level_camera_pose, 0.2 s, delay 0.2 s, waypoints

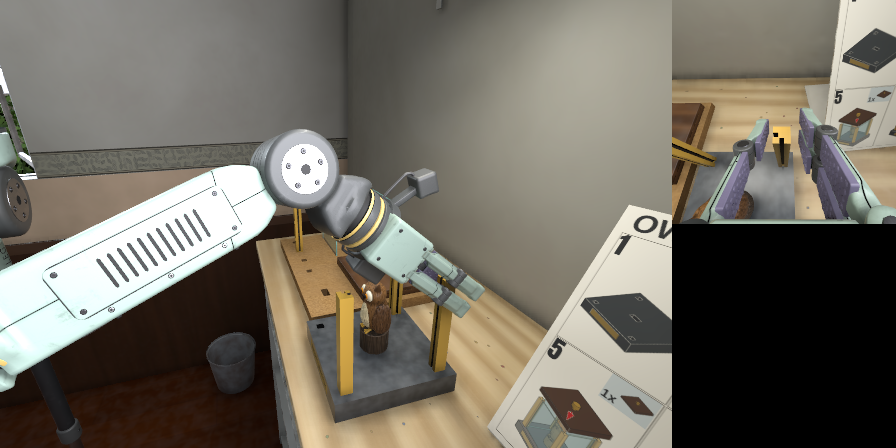R 140 220 362, 74 64 22, 28 0 -96, 34. Base. Camera 378, 0 35 94, 100 1 0
R535555340574564522528500404034 B500500500

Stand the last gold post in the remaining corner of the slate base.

R529539346574564522528500404034
